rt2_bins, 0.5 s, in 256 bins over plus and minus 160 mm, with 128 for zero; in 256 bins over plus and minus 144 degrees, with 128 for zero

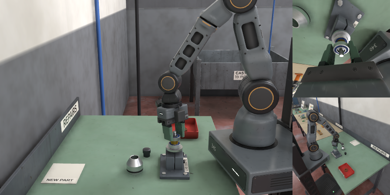R 320 -70 128, -5 12 -99, -92 -40 0, 41. Base. Camera 612 921 603, -18 -93 -31, -98 20 -1

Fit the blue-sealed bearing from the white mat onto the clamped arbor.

0 128 128 127 128 128 94 172 128 128 128
